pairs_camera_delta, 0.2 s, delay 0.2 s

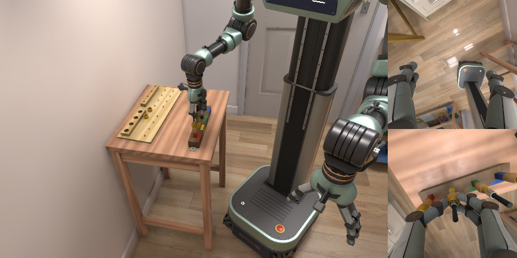R 16 -64 1220, 8 74 67, 48 -62 62, 11, tips 0 -14 145, 12 15 146, -12 12 146. L 292 200 661, 6 76 65, -72 -42 56, 126, tips 0 75 145, 12 -74 147, -12 -74 147. Base. Camera 850, -6 -76 -65

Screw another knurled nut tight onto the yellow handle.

R: position x=+0 y=+0 z=+0 rotation rx=-0.5 ry=-4.1 rz=-3.1 grip=+1 thumb thumb_x=+0 thumb_y=-1 thumb_z=+0 index index_x=+0 index_y=+1 index_z=+0 middle middle_x=+0 middle_y=+1 middle_z=+0 | L: position x=+0 y=+0 z=+0 | base forward=+0 left=+0 turn_left=+0.0
